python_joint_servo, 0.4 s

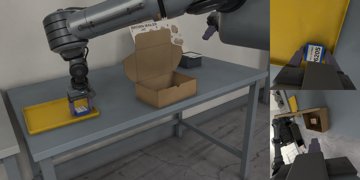R joints 89 68 -95 98 -56 42 128, 480 -258 1026, -3 77 -64, 3 -64 -77, 0. L joints 68 51 -90 75 -56 -14 108, 581 379 799, 26 -1 -97, -3 -100 0, 69. Torso joints 421. Base. Camera -378 683 1264, 79 -48 -37, -54 -84 -6
right.servo_j([1.552, 1.187, -1.654, 1.702, -0.985, 0.735, 2.227])
right.gripper.move(0.000)
left.servo_j([1.189, 0.882, -1.563, 1.309, -0.978, -0.246, 1.892])
left.gripper.move(0.069)
torso.move(0.421)
base.move(0.000, 0.000, 0.000)

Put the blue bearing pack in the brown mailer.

left.gripper.move(0.065)
